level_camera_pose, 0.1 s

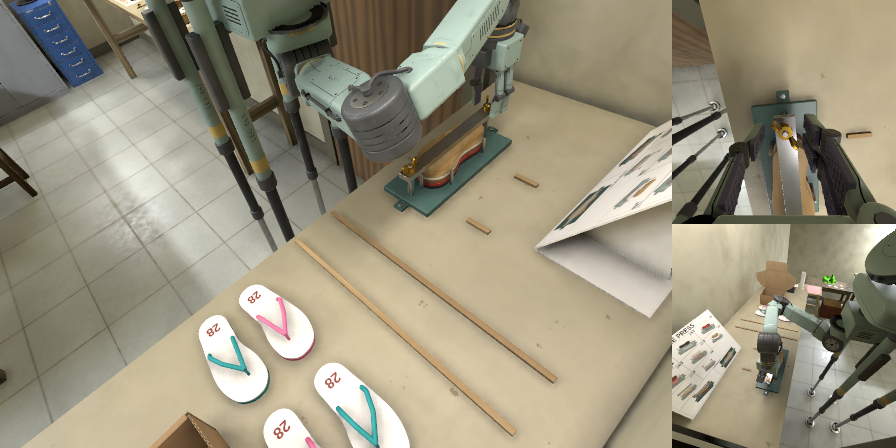R 242 531 752, 1 100 0, 58 0 -81, 48. Base. Camera 632, -13 76 64, 99 17 0
R561633438501600500558500419048 B500500500

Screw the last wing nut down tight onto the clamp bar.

R561633438501600500586500449008
